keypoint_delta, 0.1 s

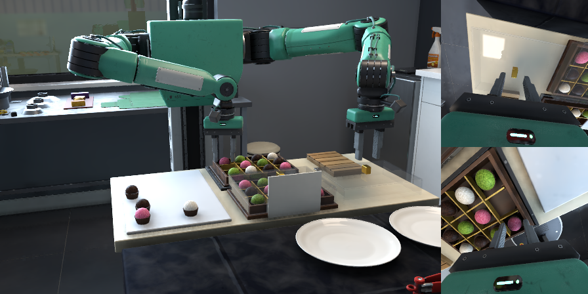R 4 399 1277, 0 100 0, -100 0 10, 39. L 378 351 1124, 0 100 0, -97 -1 -25, 40. Base. Camera 1205, -1 28 96, 100 2 0

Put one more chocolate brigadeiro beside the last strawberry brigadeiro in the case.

R500498500 L500500500 B500500500
